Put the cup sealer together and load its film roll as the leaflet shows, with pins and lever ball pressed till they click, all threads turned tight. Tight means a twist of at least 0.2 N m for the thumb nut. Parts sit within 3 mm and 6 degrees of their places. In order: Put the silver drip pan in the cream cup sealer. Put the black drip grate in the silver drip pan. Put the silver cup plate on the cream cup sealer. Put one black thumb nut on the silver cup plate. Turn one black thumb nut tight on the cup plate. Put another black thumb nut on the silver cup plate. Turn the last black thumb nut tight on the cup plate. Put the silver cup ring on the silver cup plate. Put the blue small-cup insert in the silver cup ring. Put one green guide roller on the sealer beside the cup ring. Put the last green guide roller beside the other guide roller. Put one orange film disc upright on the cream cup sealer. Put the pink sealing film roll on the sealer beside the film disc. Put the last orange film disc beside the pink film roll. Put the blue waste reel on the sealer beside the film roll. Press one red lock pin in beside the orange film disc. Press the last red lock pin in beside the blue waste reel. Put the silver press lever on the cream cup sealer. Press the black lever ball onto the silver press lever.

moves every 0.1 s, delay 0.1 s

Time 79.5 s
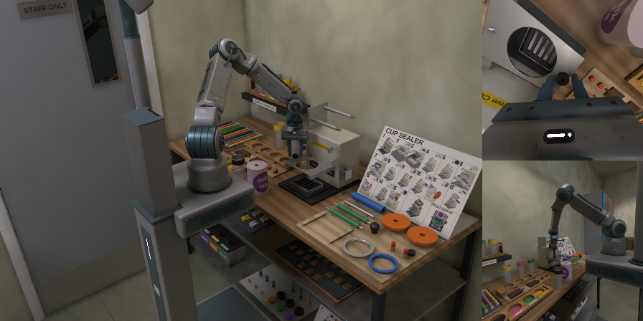C527 R542717691500600499403500522034e477601683

hold
R500500499500497500500
R500499500501485500500
R501498501501472500500
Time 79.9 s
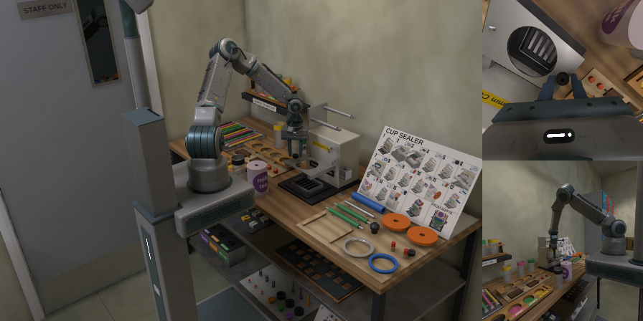C527 R542717691500600500402500518032e477601683

R501499500500458500500
R500500500499449501500
R500500500500444501500
R500499500500444501500
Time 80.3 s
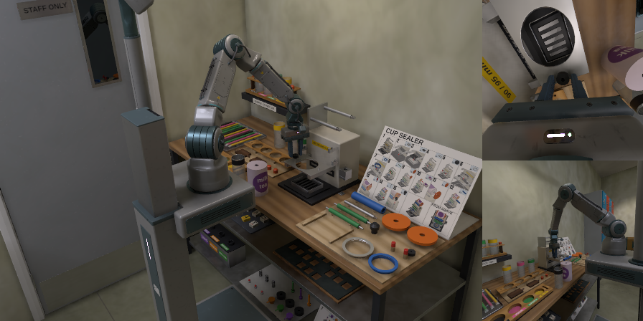C527 R542717692500600500410500457032e481596678

R500500500500444500500e513491486
R499500500500443500500
R499500500500443501500
R501500499500444501500
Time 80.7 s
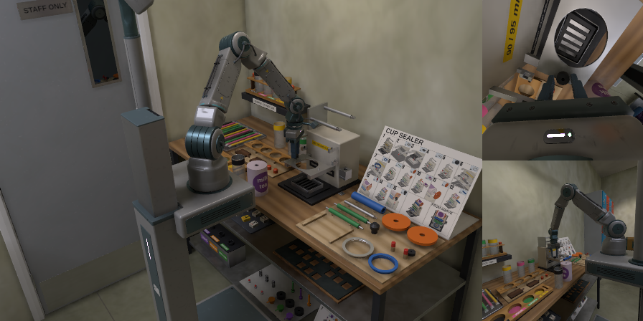C527 R542717692500600500470500405032e488592672

R500500500500444501500
R500500500500443501500
R500500500500443501500
R500500500500444500500e512497487
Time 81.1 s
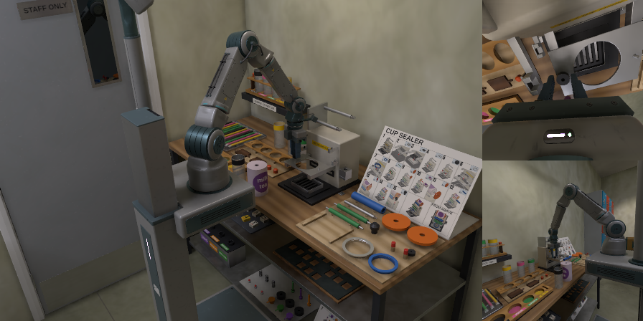C527 R542717692499600500549500413032e495590665

R500500500500444500500
R499500499500444501500
R500500499500444501500
R500500500500444501500
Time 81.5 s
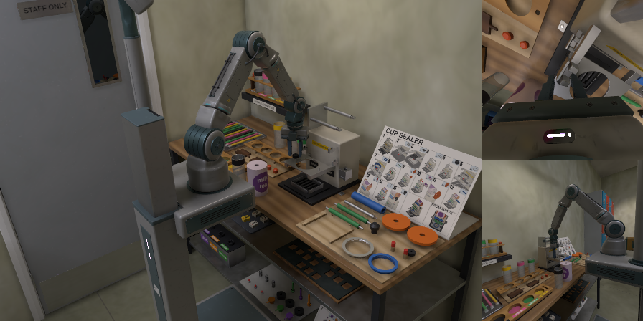C527 R542717692500600499597500476032e500588659

R500500500500443501500
R500500500500443501500e513500487
R500500499500444501500
R499500500501446501500
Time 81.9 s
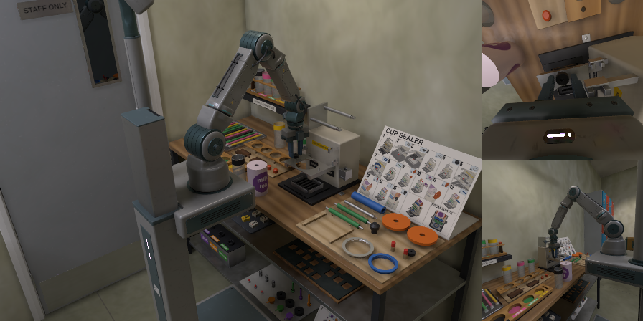C527 R542717692500600499584501555032e506588653

R500501500501455500500
R500501500500467500500
R500500500500482500500
hold
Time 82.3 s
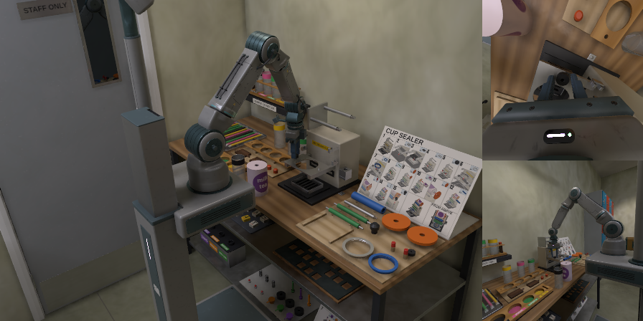C527 R542717692500600499539501592032e511589648

hold
R500500500500501500490
hold
hold
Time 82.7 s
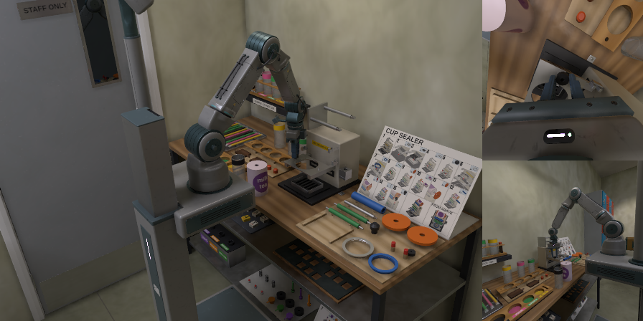C527 R542717692500600499538500593026e512589647

hold
R500500500500503500500
R500500500500514500500
R500500500500527500500
R500500500500541500500
